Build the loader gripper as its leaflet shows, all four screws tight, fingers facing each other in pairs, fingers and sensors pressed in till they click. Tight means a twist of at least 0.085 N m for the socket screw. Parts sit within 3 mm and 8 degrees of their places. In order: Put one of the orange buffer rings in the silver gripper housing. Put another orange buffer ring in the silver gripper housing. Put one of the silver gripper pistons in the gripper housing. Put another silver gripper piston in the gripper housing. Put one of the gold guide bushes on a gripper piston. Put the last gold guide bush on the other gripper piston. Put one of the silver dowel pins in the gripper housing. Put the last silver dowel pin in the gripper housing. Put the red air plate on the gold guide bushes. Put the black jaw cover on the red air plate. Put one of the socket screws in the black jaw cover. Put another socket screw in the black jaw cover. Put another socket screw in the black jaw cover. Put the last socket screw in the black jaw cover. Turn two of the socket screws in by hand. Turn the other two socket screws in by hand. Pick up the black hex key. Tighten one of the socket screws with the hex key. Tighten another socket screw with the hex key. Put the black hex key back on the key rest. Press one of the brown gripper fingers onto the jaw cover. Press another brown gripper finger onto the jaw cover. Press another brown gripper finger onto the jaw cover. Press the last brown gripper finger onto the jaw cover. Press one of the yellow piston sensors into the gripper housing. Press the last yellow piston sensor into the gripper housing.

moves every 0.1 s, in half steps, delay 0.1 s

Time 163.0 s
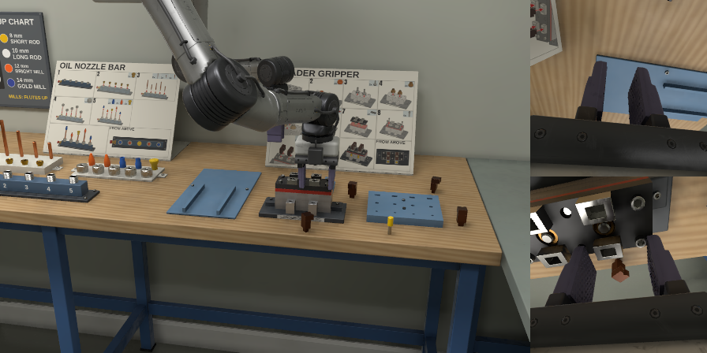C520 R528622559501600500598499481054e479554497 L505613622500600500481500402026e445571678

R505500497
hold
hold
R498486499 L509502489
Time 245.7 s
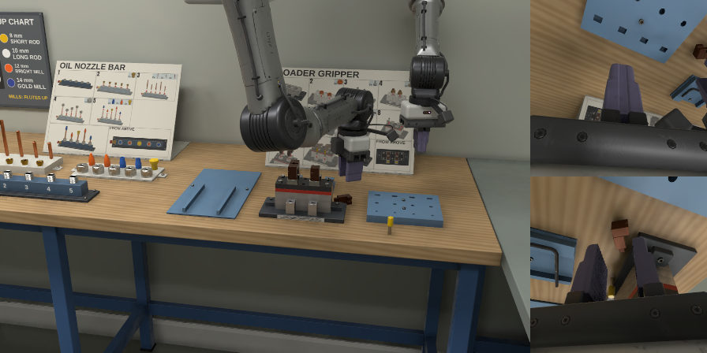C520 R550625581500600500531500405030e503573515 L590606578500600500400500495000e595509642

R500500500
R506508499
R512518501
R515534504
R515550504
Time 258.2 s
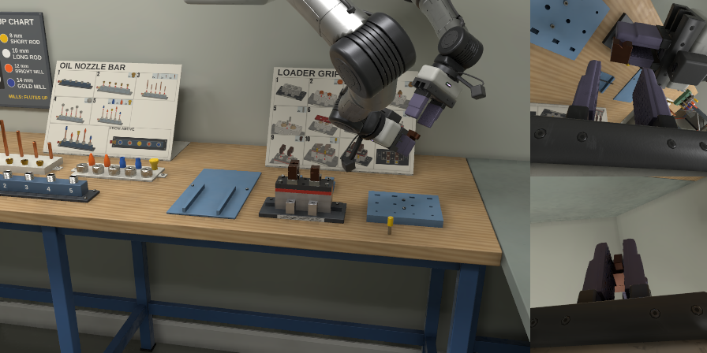C520 R578598559576555535458500591013e539534471 L583584564450584477424445465036e594511648

hold
L496510492
L491520485499500502500
L484528482
L481532485499500502500
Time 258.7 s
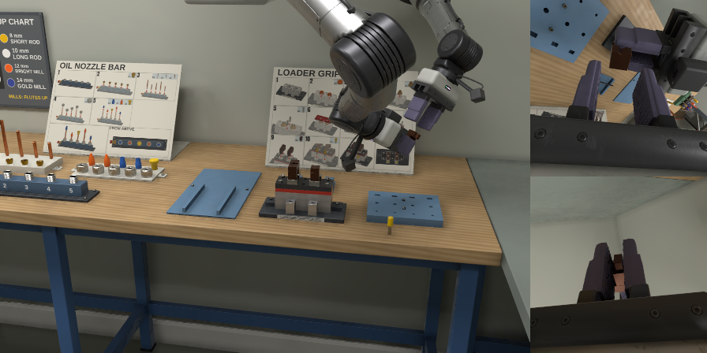C520 R578598559576555535458500591013e539534471 L582587562450583477424445465036e593513646

L485528490
L491518495
L496508499
hold
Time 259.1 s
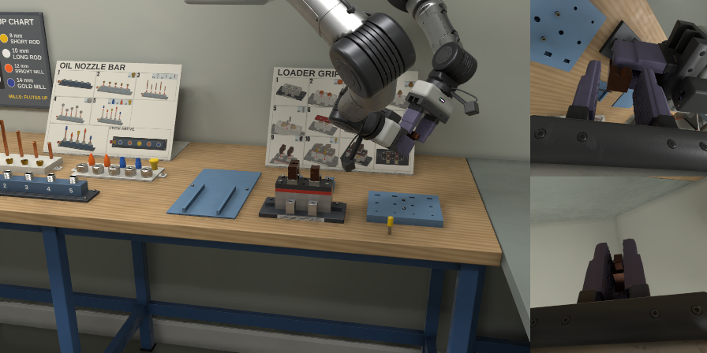C520 R578599559576555535458500591013e539534471 L579592560449583477425444465036e592517643

hold
L500500500500500500464
hold
hold
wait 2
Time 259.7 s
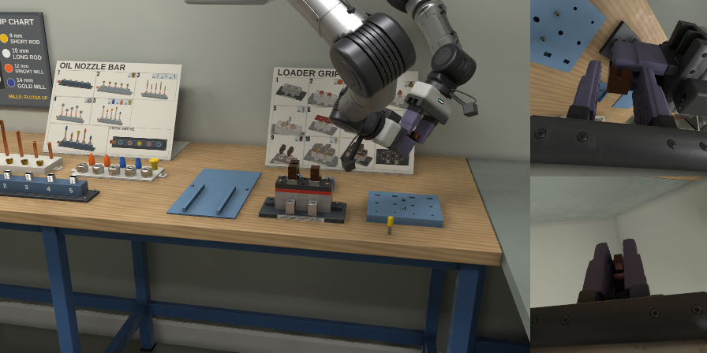C520 R578599559576555535458500591013e539534471 L579593560449583477425444465031e592518643

hold
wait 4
R500500500500500500515
hold
hold
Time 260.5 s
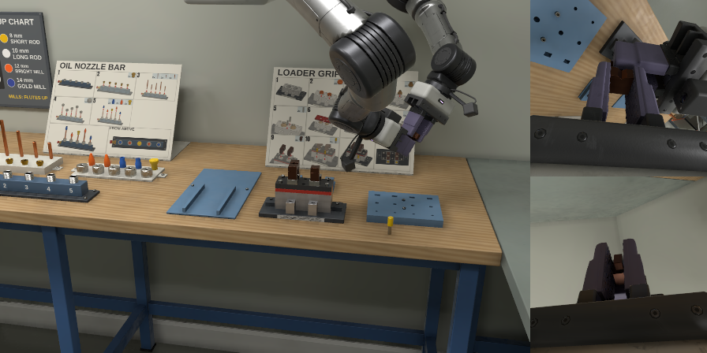C520 R578598559576555535458500591013e539534471 L579593560449583477425444465019e592518643

hold
hold
hold
R494496498
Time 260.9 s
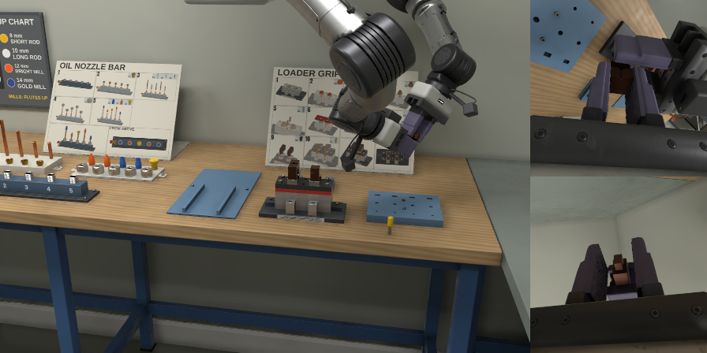C520 R578598559576555535458500591028e539534471 L579593560449583477425444465019e592518643

R483488492
R469482481506504505504
R458482469513512516500
R460494463523522529500
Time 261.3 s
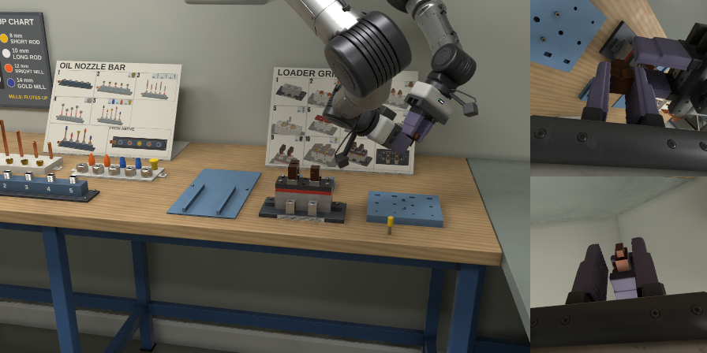C520 R573596556575556535460495592028e537533468 L579593560449583477425444465019e592518643

R474514462535532540500
R487528462540540547500
R493530467536544549500
R495530471533546549500e487492487
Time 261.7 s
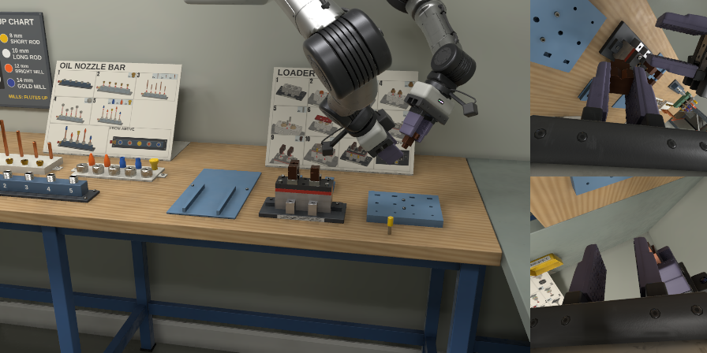C520 R568599548564569533492464593032e528531460 L579593560449583477425444465019e592518643

R497528472533548549500e490492490
R498528473531552548500e492496491
R497530472527554547500
R497528475522554546500
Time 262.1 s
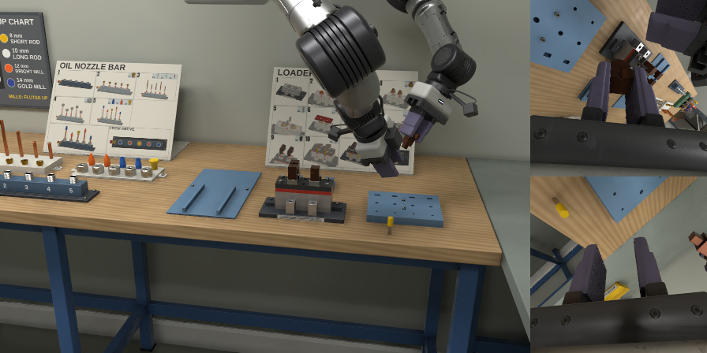C520 R567605541548583530542449575032e525530458 L579593560449583477425444465019e592518643

R497528475520556546500
R497530475517558546500
R497530475514560544500
R497532475509560543500
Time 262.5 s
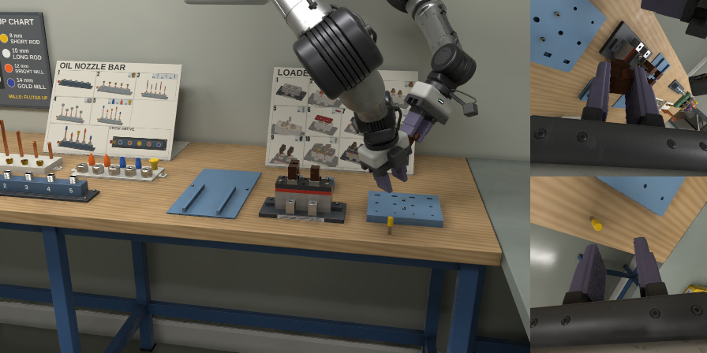C520 R566612536529592526584462539032e524530457 L579593560449583477425444465019e592518643

R496536476508560542500
R497538478505556539500
R496538482501550534500
R500534490500536523500
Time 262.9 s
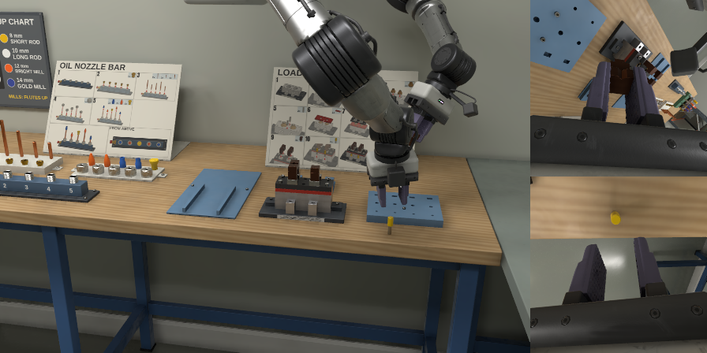C520 R565620531510597522599490496032e524533459 L579593560449583477425444465019e592518643

R500530497499522514500
R500520500499512507500 L500492500498500499500
L500478500e508480503
L481476505499504494500
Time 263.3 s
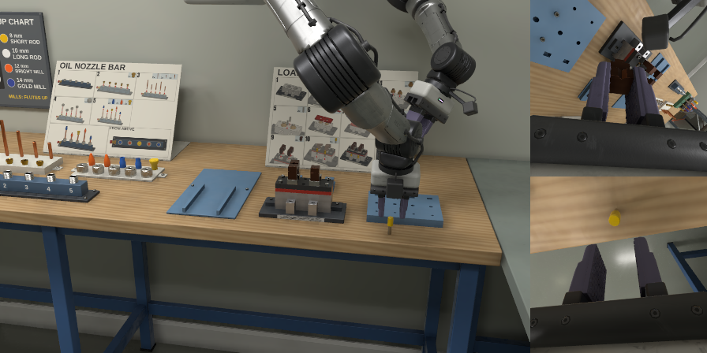C520 R565625530504598521598500480032e525537463 L579591560450583476424444466019e592517643

R500500500 L447486512500512484500
L418506520499520476500
L402524524500528467500
L395538527503536461500
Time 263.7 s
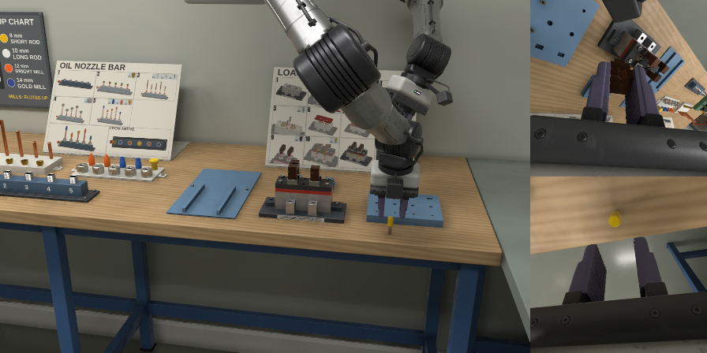C520 R565626530504598521598500481032e525537463 L566591563460590481414456475019e594512645

L396540525504540460500
L398542526508542461500
L401546526510540462500e476536415
L413546520509534469500e465556431
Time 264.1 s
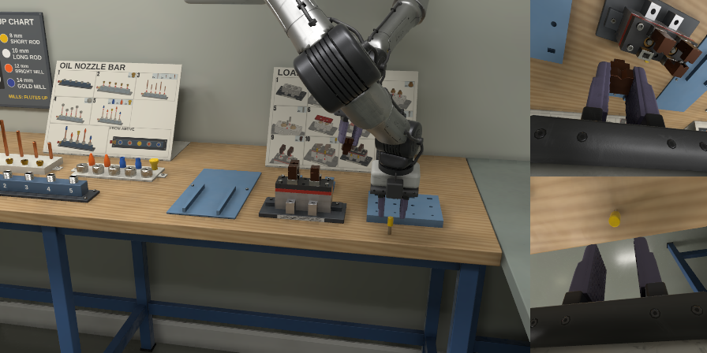C520 R565625530504598521598500481032e525537463 L543600569485599494401485502019e593514632

L429546515507524478500e458576467
L452540513506516487500e461574495
L477530507502508494500e474550507
L496520502501502496500e485528509
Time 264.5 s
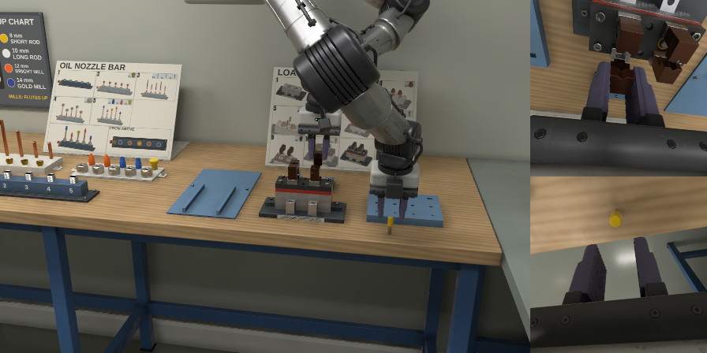C520 R565626530504598521598500481032e525537463 L529609572499600500402499519019e584528623

L502510501
L500504500
hold
L500500500
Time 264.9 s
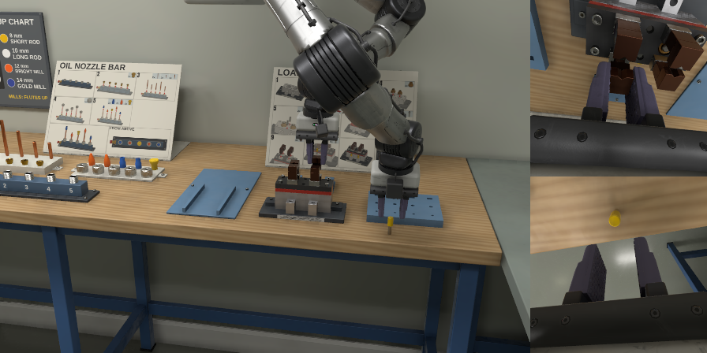C520 R565625530504598521598500481032e525537463 L529612572501600500402501519019e582532624

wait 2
L500500500
L499502502499502502500e496510512
L499506502e492518519
L499508502e491518518
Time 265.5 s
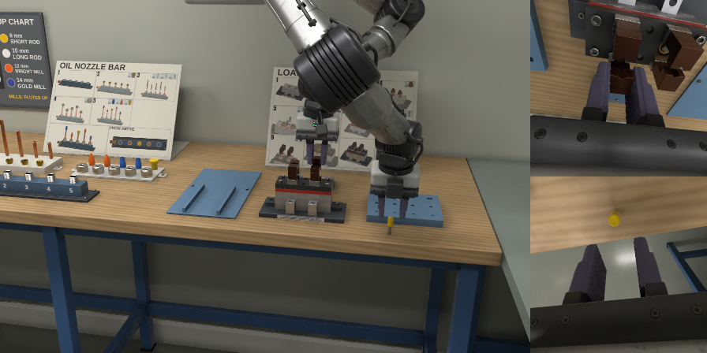C520 R565625530504598521598500481032e525537463 L529612573500600499402500520019e582533625

L500508500e492514514
L501506498
L500508500
L500508500
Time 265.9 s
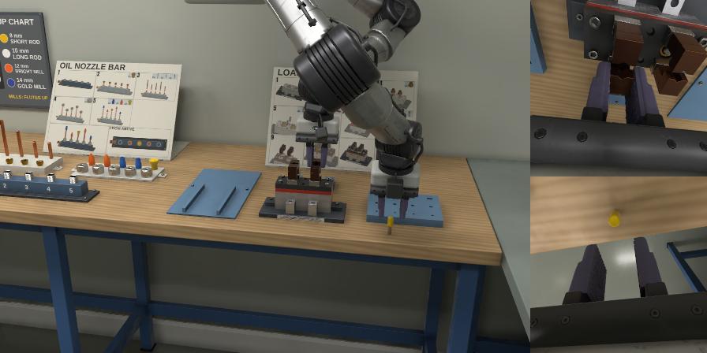C520 R565625530504598521598500481032e525537463 L529614573500600499402500520019e580536628

hold
L500502500
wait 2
L500506500
L500512500500498500500
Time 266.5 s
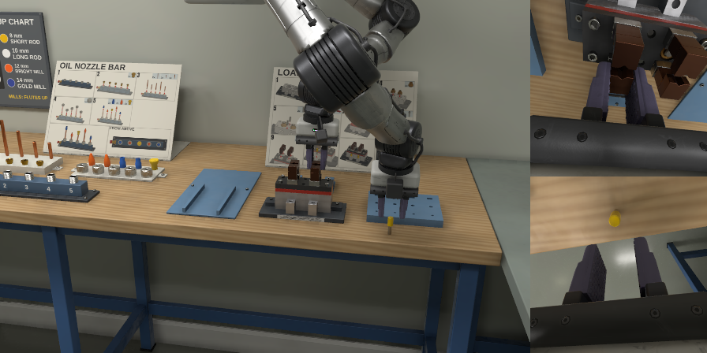C520 R565625530504598521598500481032e525537463 L529615573500600499402500520019e580536628

L500516500
L500520500
L500520500
L500518500
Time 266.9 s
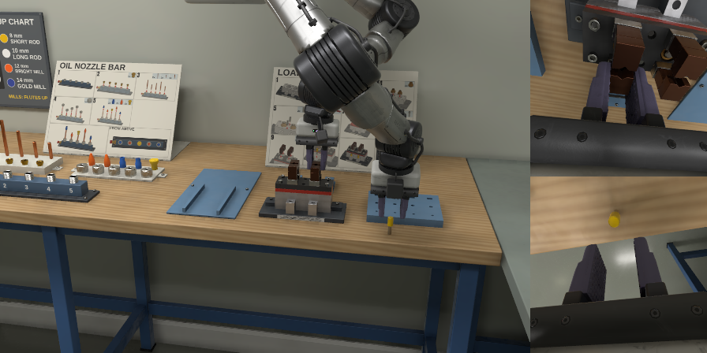C520 R566625530504598521598500481032e525537463 L529615573500600499402500519020e580537628

L500510500
L500500500
L500498500
hold
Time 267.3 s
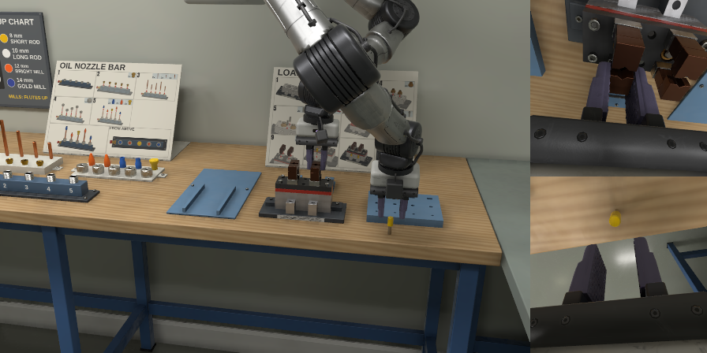C520 R565626530504598521598500481032e525537463 L529615573500600499402500519020e580537629

hold
hold
L500498500500500500510
hold
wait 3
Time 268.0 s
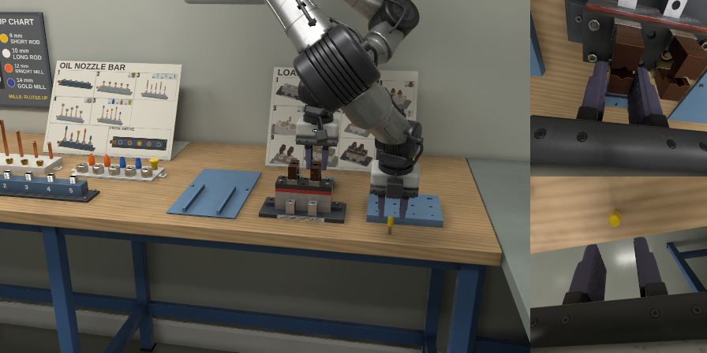C520 R565625530504598521598500481032e525537463 L529615573500600499402500519029e580537629

hold
R501504506 L500492500
R503512512 L500476500
R505524519 L514458501
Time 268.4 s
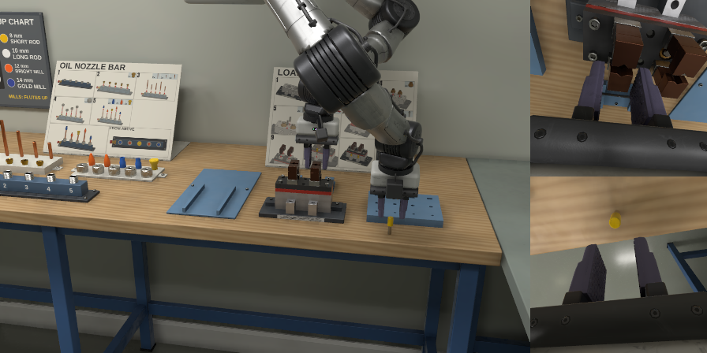C520 R565626531504598521598500481032e525537463 L529614573500600499402500519029e580536629

R505536519 L541442497
R503536515 L575444493e541436512
R502526507 L607462490503500500500
R502514501 L616484489
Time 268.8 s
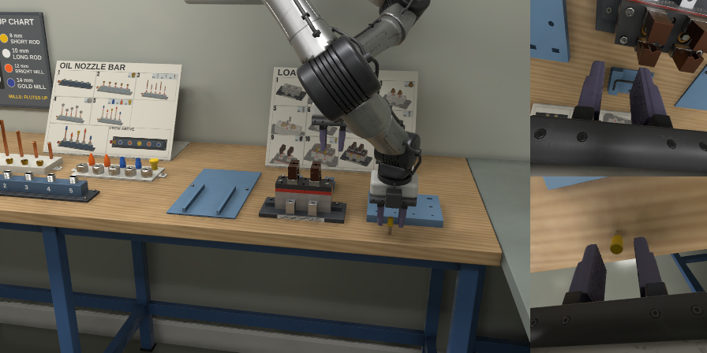C520 R566633535504598521598500481032e527541468 L540602572500600499402500519029e586527631

L601504491
L572518493
L537526496
L511522499
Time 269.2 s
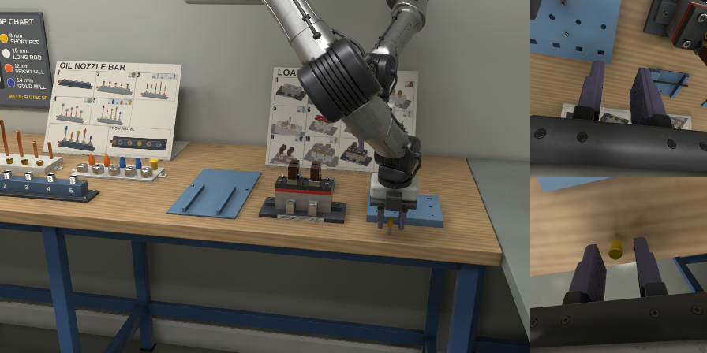C520 R566634535504598521598500481032e527542469 L560604570500600500402500519029e591519635

L501512498
hold
R500500500 L500500500
hold
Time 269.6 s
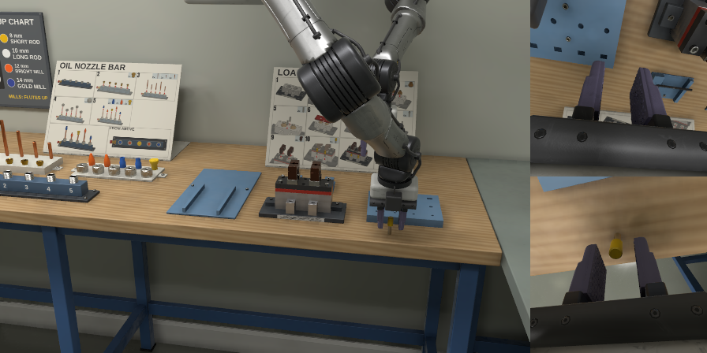C520 R566634534504598521598500481032e527542469 L561606570500600500402500519029e590521635

R500500500499498502468
R500500500
R500500500500500500500
hold
hold
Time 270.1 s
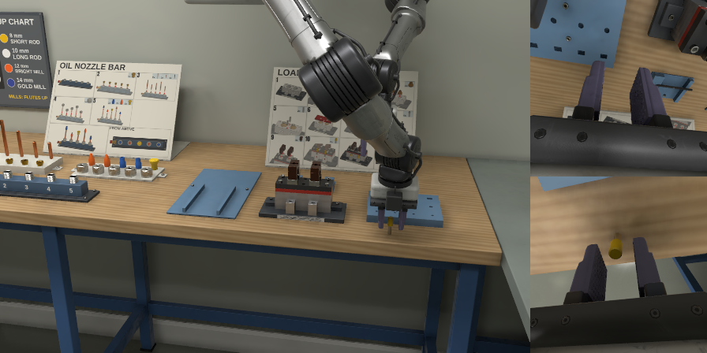C520 R566634535504598520598500481026e527542470 L561606570500600500402500519029e590521635

hold
hold
hold
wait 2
R500486500e505490494
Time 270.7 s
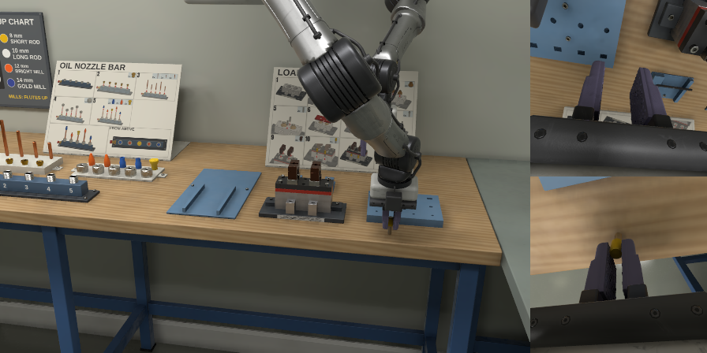C520 R566634535504598520598500481011e527542469 L561606570500600500402500519029e590521635

R495470503e503484487
R469460514e489488481
R438458527e476496479
R411464539
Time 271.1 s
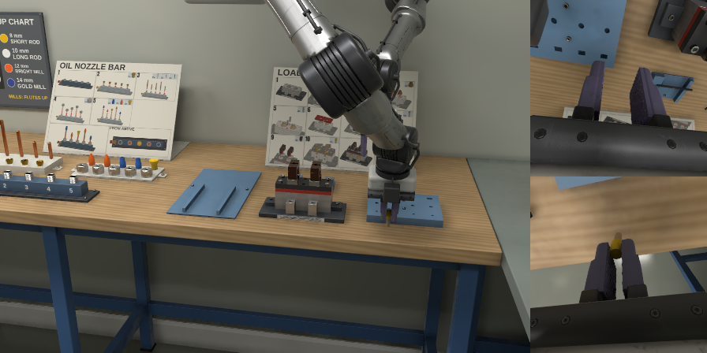C520 R564629536504598520598500481011e526540467 L561606570500600500402500519029e590520635

R396472545
R390478548
R390480548
R390482548
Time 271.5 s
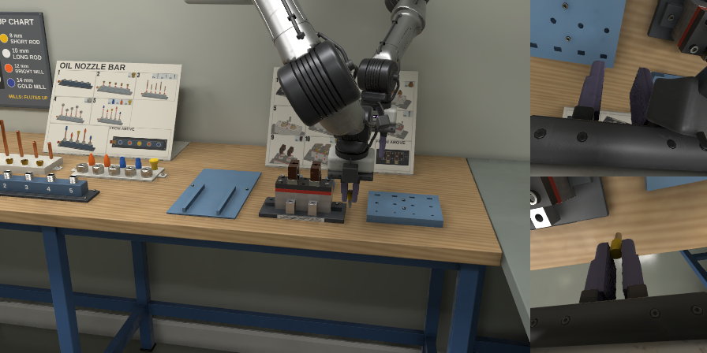C520 R542622545504598520598500481011e518543465 L561606570500600500402500519029e590521635

R392486547
R405498542e463532521
R427508534e470528522
R457516519e479520517
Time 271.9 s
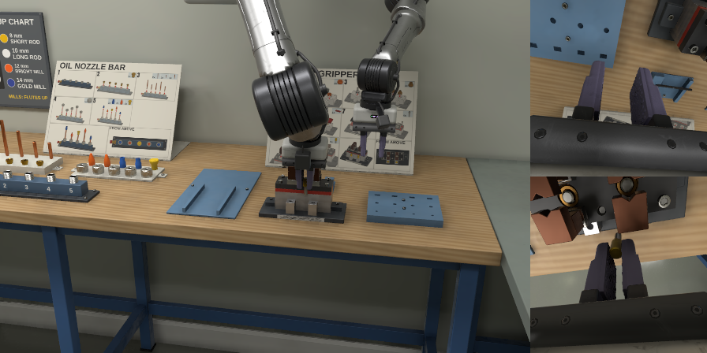C520 R519619555504598520598500481011e508551468 L560606570500600500402500519029e590521635

R481520508e490510510
R494514501e496504505
R499506502e499502502
Re500502500
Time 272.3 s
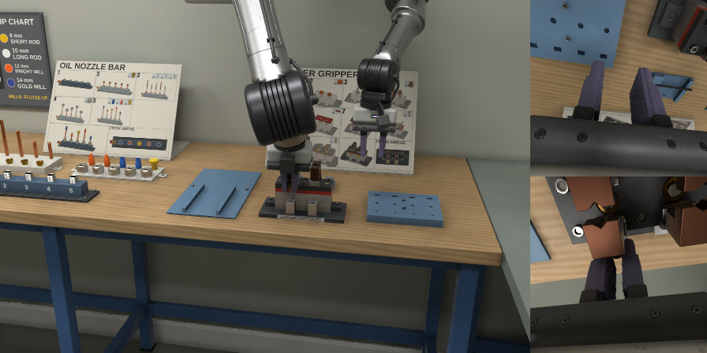C520 R513623558504598520598500481011e505554471 L561606570500600500402500519029e590520635

R500502500
hold
R500500500
hold
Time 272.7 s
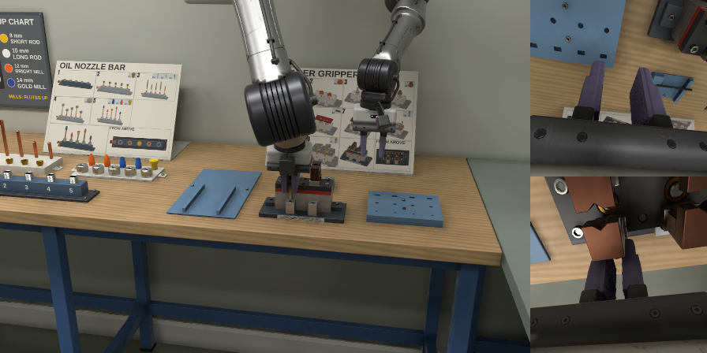C520 R513623558504598520598500481011e505554471 L561606570500600500402500519029e590521635

R500502500
R500506500501502498500
R499508502
R500508500500500500500
R500508500
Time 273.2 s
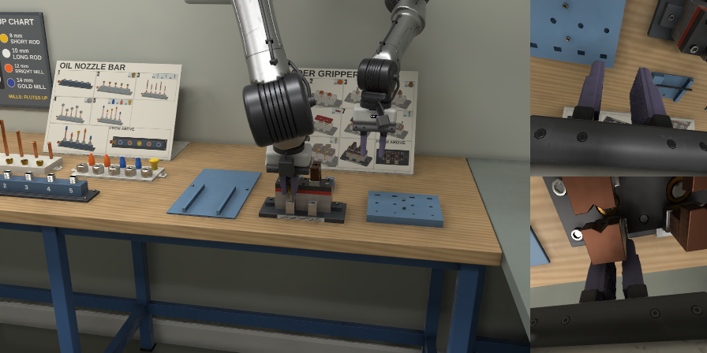C520 R512624558504598521598500480011e504554471 L560606570500600500402500519029e590521635

R500510500
R500510500
R500510500
R500510500
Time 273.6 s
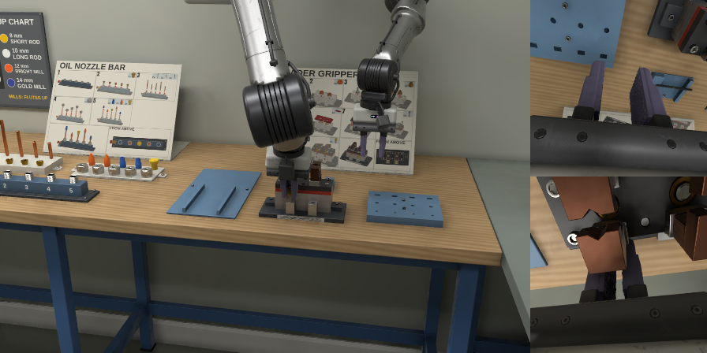C520 R513626558504598521598500481011e504555472 L561606570500600500402500519029e590521635

R500510500
R500510500
R500508500
R500504500
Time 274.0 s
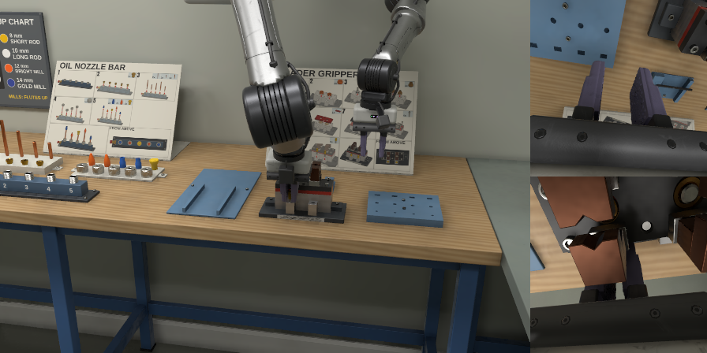C520 R513629558504598521598500481011e504555472 L561606570500600500402500519029e590521635

hold
hold
R501508498
R500514497
R498514499
